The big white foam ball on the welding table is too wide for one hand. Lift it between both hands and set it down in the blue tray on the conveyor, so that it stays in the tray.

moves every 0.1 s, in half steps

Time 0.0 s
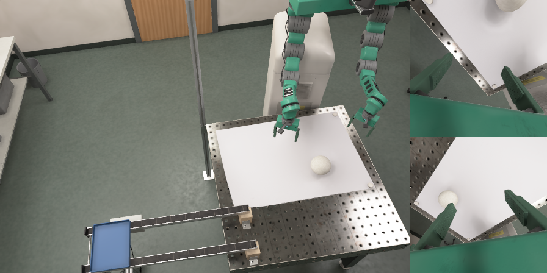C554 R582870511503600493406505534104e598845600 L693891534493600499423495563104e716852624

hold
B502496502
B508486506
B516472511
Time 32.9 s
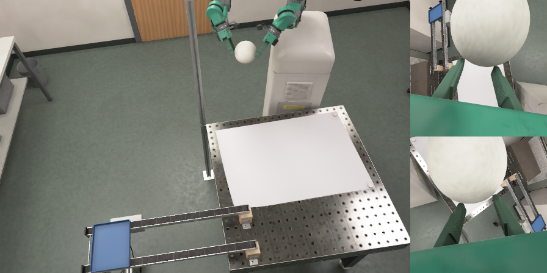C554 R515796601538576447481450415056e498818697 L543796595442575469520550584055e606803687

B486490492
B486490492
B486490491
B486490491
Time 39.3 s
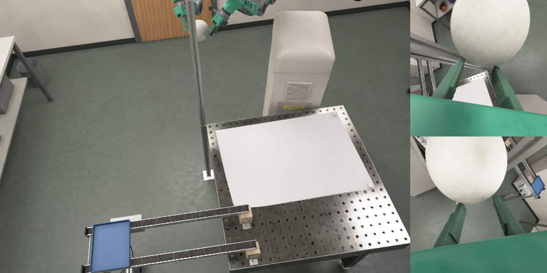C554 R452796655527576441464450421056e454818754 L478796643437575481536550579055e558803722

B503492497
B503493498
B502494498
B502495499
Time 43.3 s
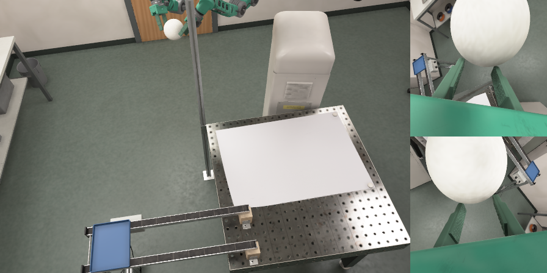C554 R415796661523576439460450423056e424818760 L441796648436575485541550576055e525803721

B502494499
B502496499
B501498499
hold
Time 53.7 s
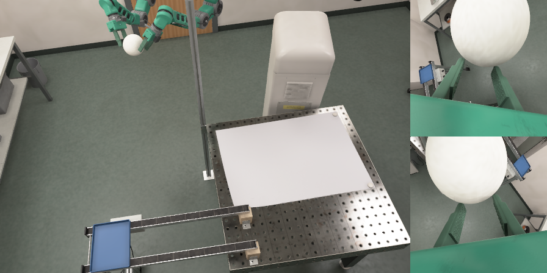C554 R359796629527576441464450421056e362818728 L385796617437575481536550579055e465803696

B506498502
B504499501
B503499501
hold
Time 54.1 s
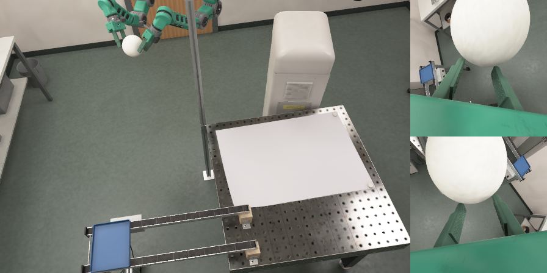C554 R358796627527576441465450421056e360818726 L384796616437575481536550579055e464803694

hold
B501499500
B502499501
B503499502
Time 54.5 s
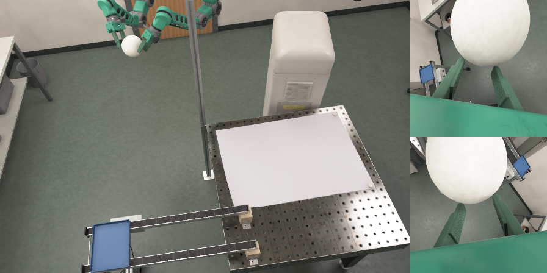C554 R358796627527576441465450421056e360818726 L384796615437575481536550579055e463803694

B505498502
B506497502
B507497502
B508497503
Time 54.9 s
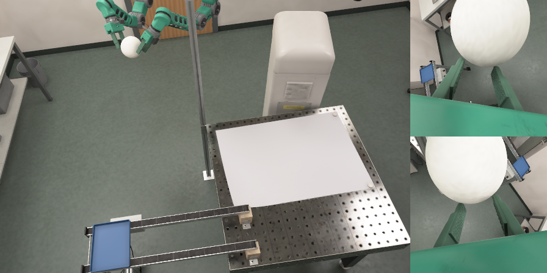C554 R357796624528576441465450420056e358818723 L383796613437575480535550579055e462803693

B509497504
B509497504
B509497503
B509496503
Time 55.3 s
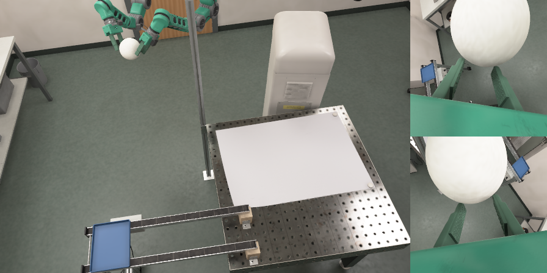C554 R355796620529576441466450420056e355818720 L382796609437575479534550580055e459803690

B509496504
B509496504
B509496504
B509497503
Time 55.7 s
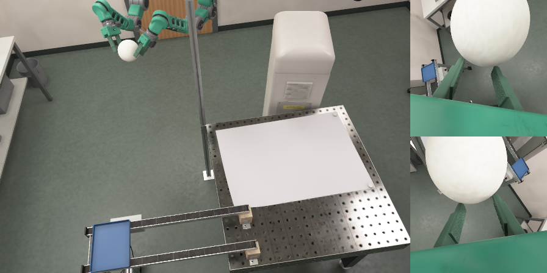C554 R353796616529576442467450420056e353818716 L380796606438575479533550580055e457803687

B508497503
B507497503
B506498502
B505498502
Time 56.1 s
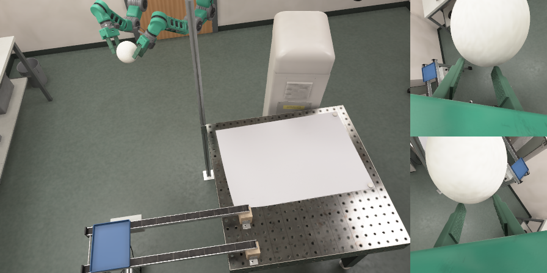C554 R352796614530576442468450419056e350818713 L379796603438575478533550580055e455803685

B503499501
B502499501
hold
hold
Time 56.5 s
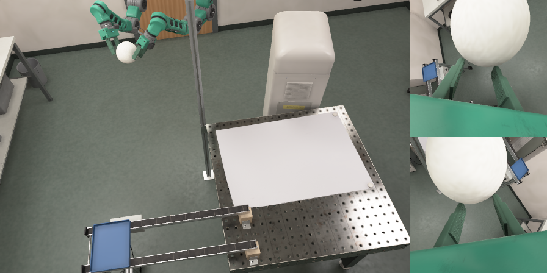C554 R352796613530576442468450419056e350818712 L379796602438575478532550580055e454803684

B502499500
B503499501
B504498502
B505498502
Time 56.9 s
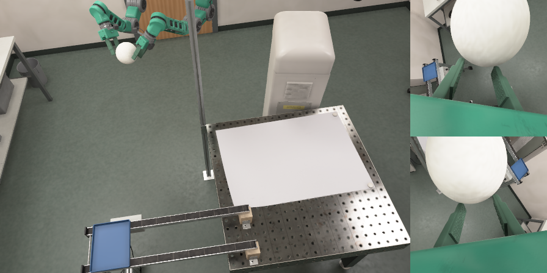C554 R352796612530576442468450419056e349818711 L378796601438575478532550580055e454803684

B507498503
B508497503
B508497503
B509496503
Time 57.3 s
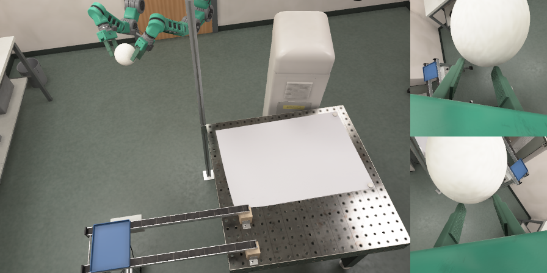C554 R350796608530576442469450419056e347818707 L377796598438575477531550581055e452803681

B509496504
B509496504
B510497504
B510497503
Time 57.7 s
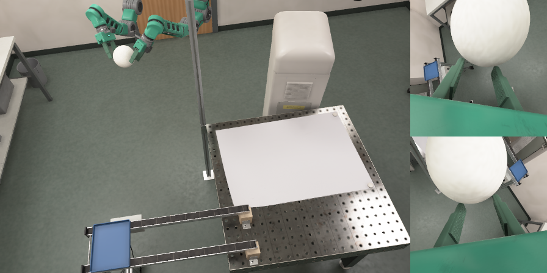C554 R349796604531576443470450418056e344818703 L376796594438575477530550581055e450803678

B509496503
B509496504
B508497504
B507497503
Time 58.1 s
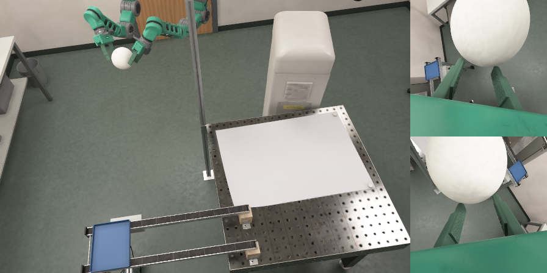C554 R347796600532576443471450418056e342818699 L374796591439575476530550581055e447803676

B506497502
B506498502
B505499502
B503499501
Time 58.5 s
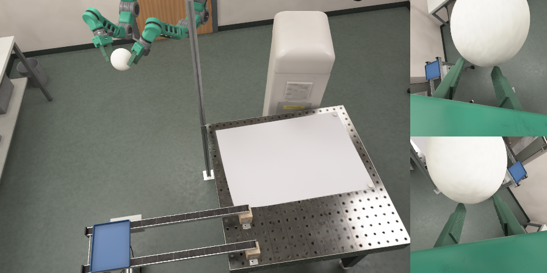C554 R347796598532576443471450418056e340818697 L374796589439575475529550581055e446803674

hold
hold
B501500501
B502499501
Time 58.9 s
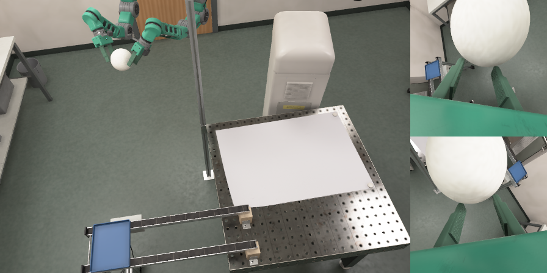C554 R347796598532576443471450418056e340818697 L374796589439575476529550582055e446803674

B504498501
B505498502
B506498503
B507497503
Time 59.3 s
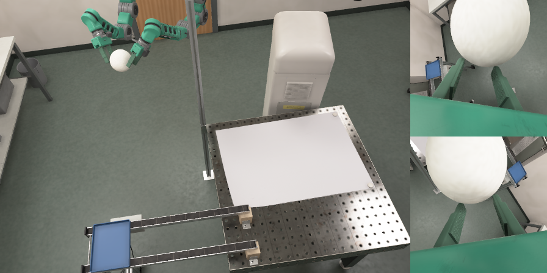C554 R346796596533576443472450418056e339818695 L373796586439575475528550582055e445803672

B508497503
B509497503
B509496503
B509496503
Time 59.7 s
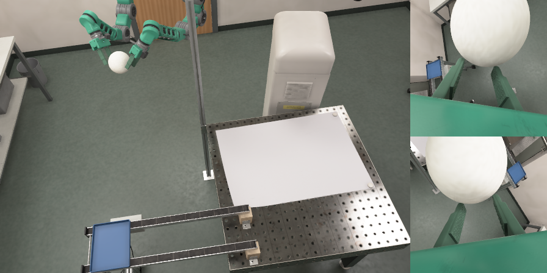C554 R344796592533576444473450418056e337818691 L371796583439575474528550582055e443803670

B509496504
B510496504
B510496504
B509497503
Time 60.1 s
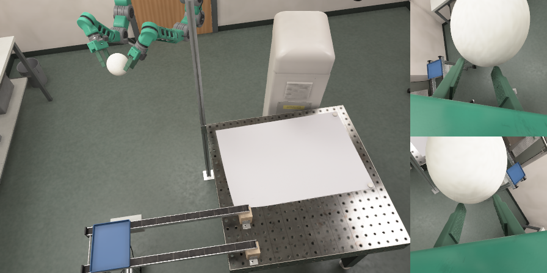C554 R343796588534576444474450417056e334818687 L370796579440575474527550582055e440803667

B508497503
B507497503
B507497503
B506498502
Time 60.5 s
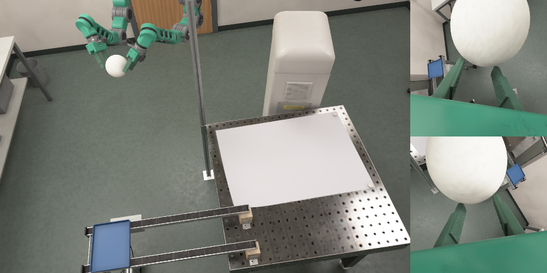C554 R342796585534576444475450417056e332818683 L369796576440575473526550583055e438803664

B505498502
hold
B502499501
hold
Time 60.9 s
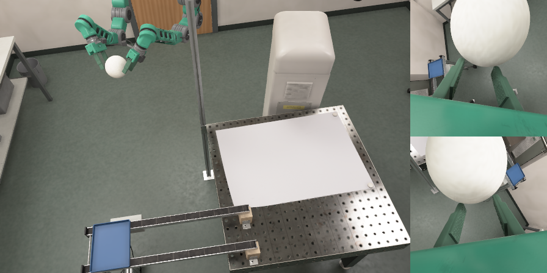C554 R341796583534576444475450417056e331818682 L369796575440575473526550583055e438803663

hold
B502500501
B503499501
B504498502
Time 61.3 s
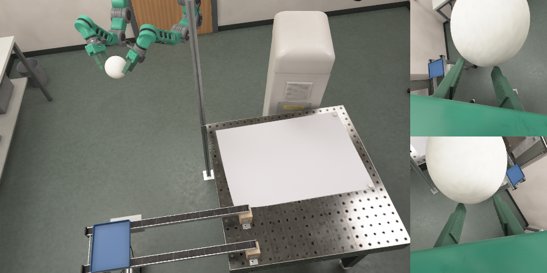C554 R341796582535576444475450417056e331818681 L369796574440575473525550583055e437803662

B506497502
B507497502
B508497503
B508497504
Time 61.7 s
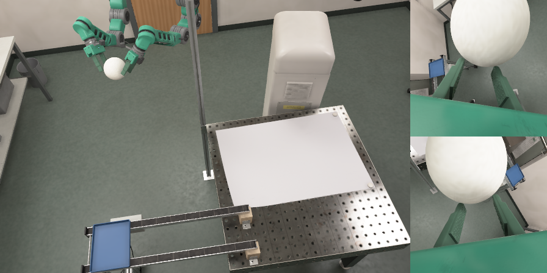C554 R340796579535576445476450417056e329818678 L368796571440575472525550583055e436803660

B508497504
B509497503
B510496503
B510496504
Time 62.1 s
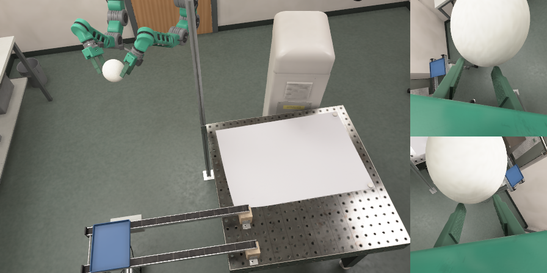C554 R339796575536576445477450416056e327818674 L366796568440575472524550583055e434803657

B509496504
B509496503
B509497503
B508497503
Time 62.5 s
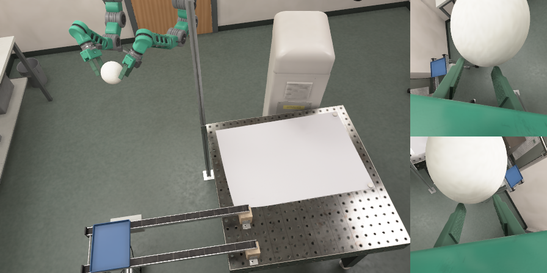C554 R338796571536576446478450416056e325818670 L365796564441575471523550583055e432803654

B507497503
B506497503
B505498502
B504499502
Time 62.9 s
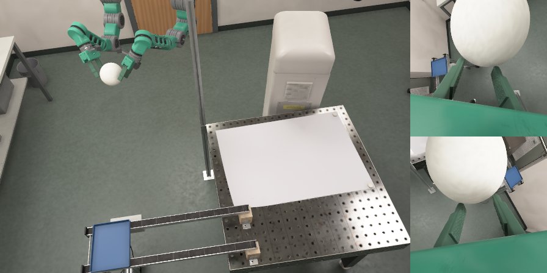C554 R337796569537576446478450416056e323818667 L365796562441575471522550584055e430803652

B503499501
hold
hold
B501500501
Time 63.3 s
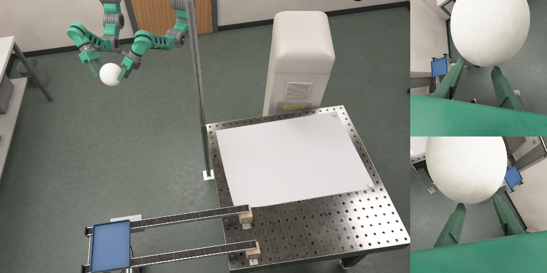C554 R337796568537576446478450416056e323818666 L365796561441575471522550584055e430803652

B503499501
B504498501
B505498502
B506498503
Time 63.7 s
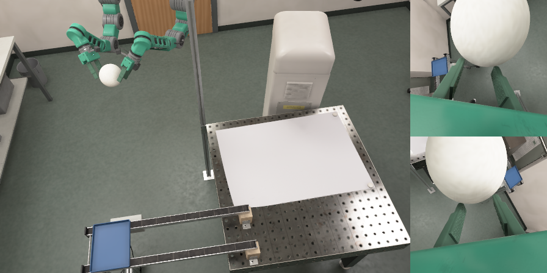C554 R337796566537576446479450416056e322818664 L364796559441575470522550584055e429803651

B507497503
B508497503
B508497503
B509497503
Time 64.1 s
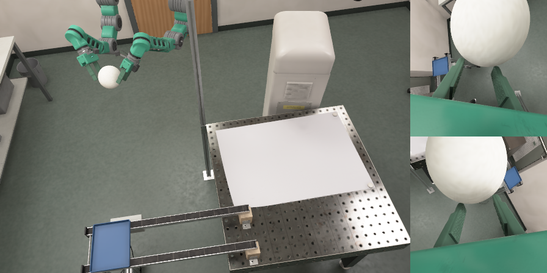C554 R336796563538576446480450416056e320818661 L364796556442575470521550584055e427803648

B509496503
B510496504
B510496504
B509496504
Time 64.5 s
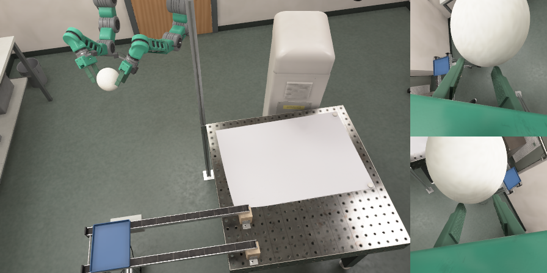C554 R335796558538576447480450415056e318818656 L362796552442575469520550584055e425803645

B509496504
B509497503
B508497503
B507497503
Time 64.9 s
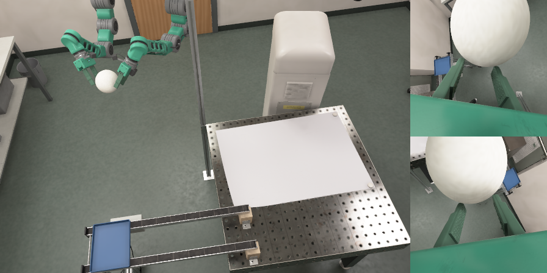C554 R334796555539576447481450415056e316818652 L362796549442575468519550584055e424803642

B506498502
B505498502
B504498502
hold
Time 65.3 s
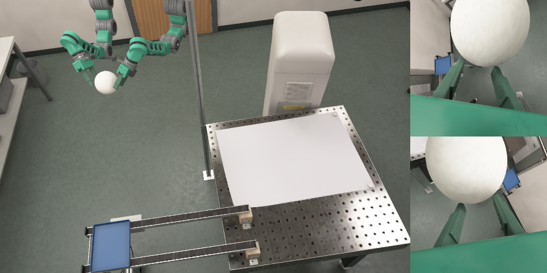C554 R333796553539576448482450415056e315818650 L361796547442575468519550584055e422803640

B501500500
hold
hold
B501499501
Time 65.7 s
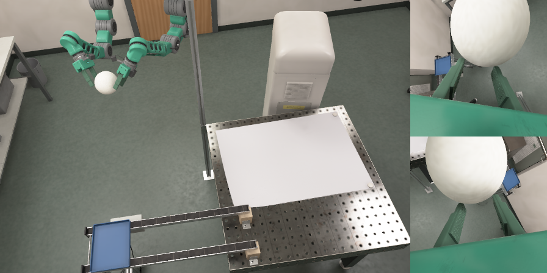C554 R333796553539576448482450415056e315818650 L361796547442575468519550584055e422803640

B502499501
B503499501
B503499501
B504499501
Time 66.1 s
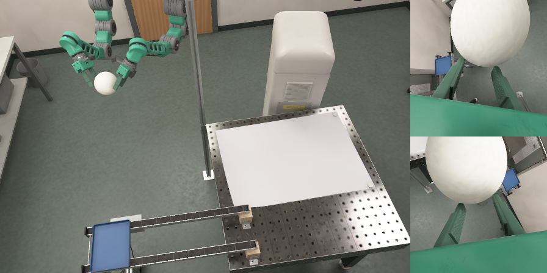C554 R333796551539576448482450415056e314818648 L361796545442575468518550585055e422803639

B504498501
B505498502
B505498502
B506498502
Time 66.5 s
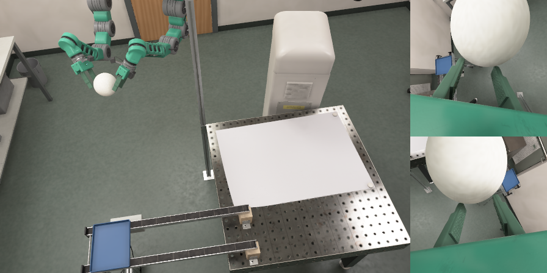C554 R332796549539576448483450415056e313818646 L360796543443575468518550585055e421803638

B506497503
B507497503
B507497503
B508497503
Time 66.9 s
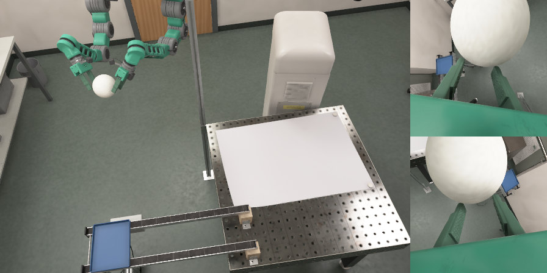C554 R332796546540576448483450415056e312818643 L360796541443575467517550585055e420803635

B508497503
B509497503
B509496504
B510496504
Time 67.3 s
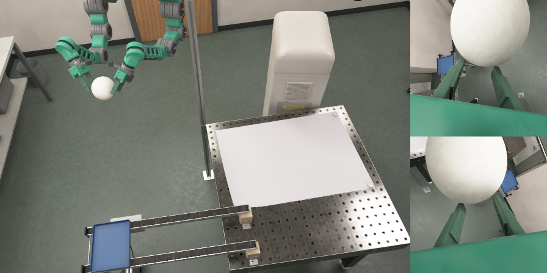C554 R331796542540576449484450415056e310818639 L359796537443575466516550585055e418803632

B511496504
B511496504
B511495505
B511495505
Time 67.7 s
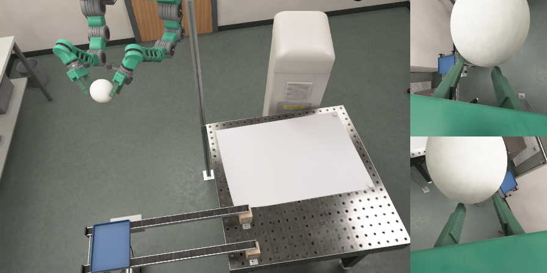C554 R330796538541576449485450414056e308818634 L358796533444575466515550585055e416803629

B512495505
B513495504
B513495505
B513495505
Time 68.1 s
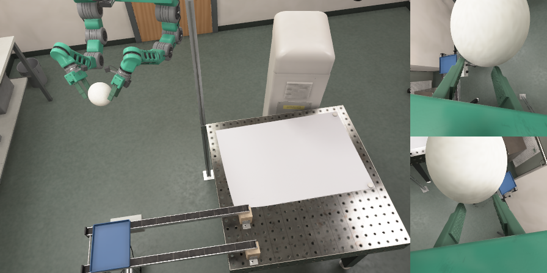C554 R329796531542576450487450414056e305818628 L357796527444575465514550585055e413803624

B514495505
B514495505
B514494506
B514494506
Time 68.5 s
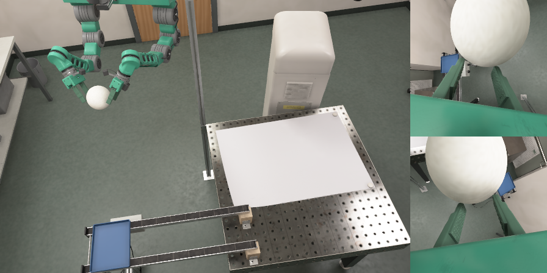C554 R328796525543576451488450414056e303818621 L356796521445575464512550586055e411803619

B515494506
B515494506
B515494506
B515494506
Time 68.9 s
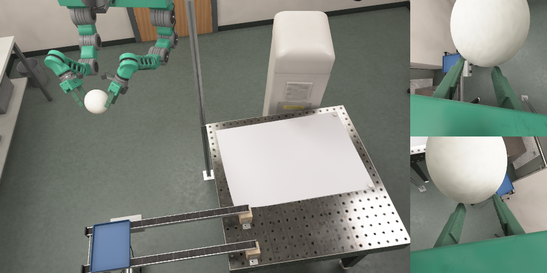C554 R327796518544576451490450414056e300818614 L355796515445575463511550586055e408803614

B516494506
B516494506
B516494506
B516494506
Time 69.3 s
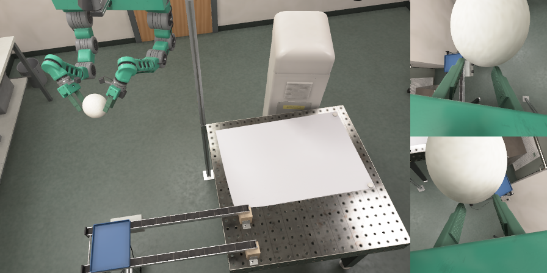C554 R326796511545576452491450414056e298818606 L355796508446575462509550586055e406803608

B516494506
B516494506
B517493507
B517493507
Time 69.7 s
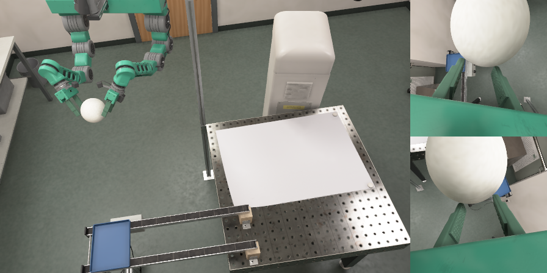C554 R326796503545576453493450413056e295818598 L354796501447575461507550586055e403803602

B516493506
B516494506
B517494507
B517494507
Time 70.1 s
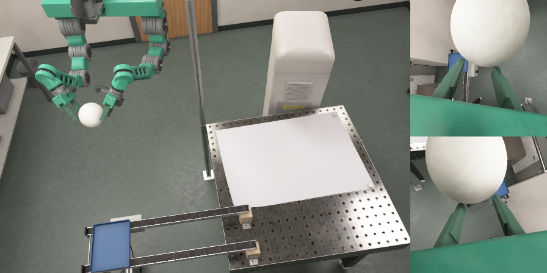C554 R325796496546576454495450413056e292818590 L354796494448575460506550586055e400803597

B516493506
B516493506
B516494506
B516494506
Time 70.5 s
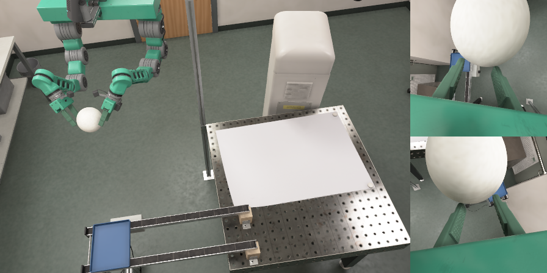C554 R325796488547576455496450413056e290818582 L353796487449575459504550586055e398803590

B516494506
B516494506
B516494506
B515494506
